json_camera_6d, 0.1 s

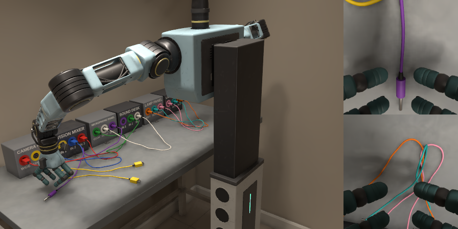R 140 -84 1728, 4 94 33, -43 31 -85, 24, tips 19 -20 109, 19 20 109, -19 20 109, -19 -20 109. L -412 250 1183, 4 94 33, 94 7 -33, 24, tips 19 20 109, 19 -20 109, -19 -20 109, -19 20 109. Base. Camera 641, -4 -94 -33
{"right": {"position": [0.140, -0.084, 1.728], "rotation": [0.902, 0.108, -0.417, -0.429, 0.312, -0.847], "gripper": 0.024, "thumb": [0.019, -0.020, 0.109], "index": [0.019, 0.020, 0.109], "middle": [-0.019, 0.020, 0.109], "ring": [-0.019, -0.020, 0.109]}, "left": {"position": [-0.412, 0.250, 1.183], "rotation": [0.339, -0.326, 0.883, 0.940, 0.072, -0.334], "gripper": 0.024, "thumb": [0.019, 0.020, 0.109], "index": [0.019, -0.020, 0.109], "middle": [-0.019, -0.020, 0.109], "ring": [-0.019, 0.020, 0.109]}, "base": [0.000, 0.000, 0.000]}

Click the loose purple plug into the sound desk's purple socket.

{"right": {"position": [0.140, -0.084, 1.728], "rotation": [0.902, 0.108, -0.418, -0.429, 0.313, -0.847], "gripper": 0.025, "thumb": [0.019, -0.020, 0.109], "index": [0.019, 0.020, 0.109], "middle": [-0.019, 0.020, 0.109], "ring": [-0.019, -0.020, 0.109]}, "left": {"position": [-0.410, 0.281, 1.194], "rotation": [0.340, -0.324, 0.883, 0.939, 0.078, -0.334], "gripper": 0.019, "thumb": [0.019, 0.015, 0.109], "index": [0.019, -0.015, 0.109], "middle": [-0.019, -0.015, 0.109], "ring": [-0.019, 0.015, 0.109]}, "base": [0.000, 0.000, 0.000]}
